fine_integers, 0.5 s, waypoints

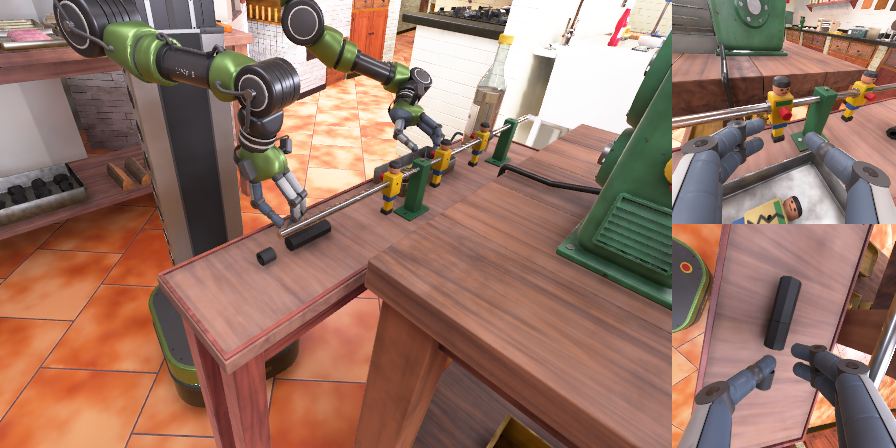R 484 15 70, 32 23 -92, 78 48 39, 16, tips 0 -17 145, 12 16 146, -12 17 146. L 424 419 113, 91 -24 -34, -26 -97 0, 43, tips 0 31 145, 12 -29 147, -12 -29 147. Base. Camera 983 -238 466, -65 48 -58, 55 83 6
48378,1543,7033,14134,25503,5375,1630,0,-1713,14526,1152,1603,14634,-1151,1652,14636,42438,41936,11323,24397,-3181,17032,4277,0,3069,14497,1152,-2901,14652,-1151,-2935,14659,0,0,0

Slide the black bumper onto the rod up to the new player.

49017,-3253,5864,18946,22888,3140,1633,0,-1680,14508,1152,1615,14630,-1152,1664,14631,42452,41940,11309,24396,-3174,17026,4328,0,3153,14489,1152,-2962,14641,-1152,-2911,14667,3,-4,-4
